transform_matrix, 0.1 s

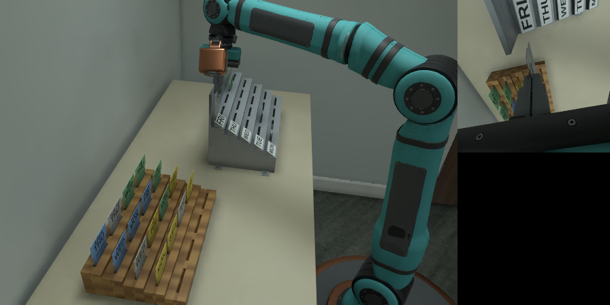R 581 -293 306, 2 13 -99, -100 6 -1, 0. Base. Camera 473 739 812, 5 -82 -58, -99 -9 4
matrix: -0.059 -0.998 0.018 0.581 -0.989 0.060 0.135 -0.293 -0.136 -0.010 -0.991 0.306; gripper: 0.000
base: 0.000 0.000 0.000

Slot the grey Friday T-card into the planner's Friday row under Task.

matrix: -0.060 -0.998 0.015 0.578 -0.990 0.062 0.127 -0.369 -0.128 -0.007 -0.992 0.306
